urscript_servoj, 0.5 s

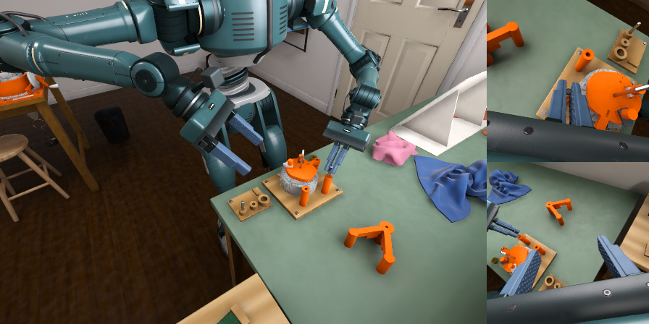R joints 74 89 -83 134 -102 34 7, 416 -235 286, 57 51 -65, 66 -75 -1, 80. L joints 32 37 -56 110 -121 55 -19, 418 30 111, 21 -64 -74, -95 -32 0, 6. Torso joints 415. Base. Camera 716 -427 570, -65 39 -65, 53 85 -3
servoj([1.2948, 1.5560, -1.4524, 2.3414, -1.7718, 0.5968, 0.1288]) # right
rq_move(70) # right
servoj([0.5565, 0.6523, -0.9836, 1.9141, -2.1059, 0.9580, -0.3276]) # left
rq_move(240) # left
set_torso([0.415])
set_base([0.000, 0.000, 0.0000])

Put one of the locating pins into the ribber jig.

servoj([0.5419, 0.6459, -0.9925, 1.8888, -2.1133, 0.9338, -0.3471]) # left
rq_move(255) # left
